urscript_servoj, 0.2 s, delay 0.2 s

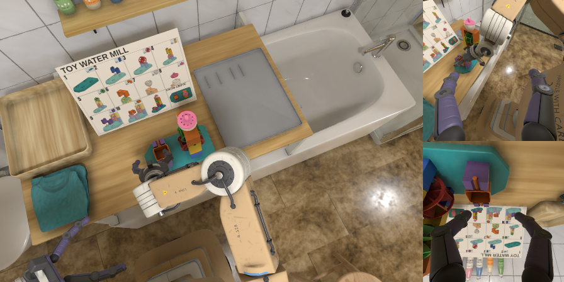R joints 112 10 -118 109 -66 -31 98, 504 -131 978, 68 1 -74, -1 100 0, 81, tips 0 -49 146, 0 48 147. L joints 98 32 -40 143 -74 5 -115, 275 15 1214, 25 -82 -52, -89 -40 21, 126, tips 0 75 146, 0 -74 147. Torso joints 505. Base. Camera 198 -225 1880, 30 -12 -95, -38 -92 0
servoj([1.9618, 0.1677, -2.0666, 1.9092, -1.1466, -0.5325, 1.7164]) # right
rq_move(91) # right
set_thumb([0.000, -0.049, 0.146]) # right
set_index([0.000, 0.048, 0.147]) # right
servoj([1.7164, 0.5558, -0.7013, 2.5043, -1.2859, 0.0903, -2.0123]) # left
rq_move(0) # left
set_thumb([0.000, 0.075, 0.146]) # left
set_index([0.000, -0.074, 0.147]) # left
set_torso([0.505])
set_base([0.000, 0.000, 0.0000])

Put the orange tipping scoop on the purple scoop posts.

servoj([2.1174, 0.0330, -1.9500, 1.8105, -1.2398, -0.3039, 1.7671]) # right
rq_move(88) # right
set_thumb([0.000, -0.050, 0.146]) # right
set_index([0.000, 0.049, 0.147]) # right
set_base([0.000, 0.000, -0.0002])
